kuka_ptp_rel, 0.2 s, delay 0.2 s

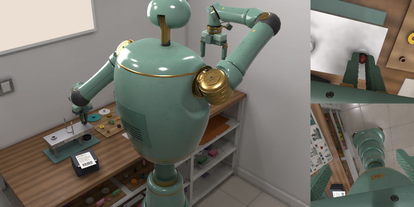R joints 124 8 -97 95 -90 103 -129, 347 26 581, 0 0 -100, 0 -100 0, 110. L joints -49 22 59 84 79 -89 57, -58 628 135, 0 0 -100, 100 0 0, 12. Torso joints 567. Base. Camera -783 -835 1113, 58 66 -48, 74 -67 -3

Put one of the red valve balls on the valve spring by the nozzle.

L: PTP_REL {A1 0.15, A2 0.33, A3 0.01, A4 -0.69, A5 0.65, A6 -0.25, A7 -0.33}
L: GRIP(26.4)
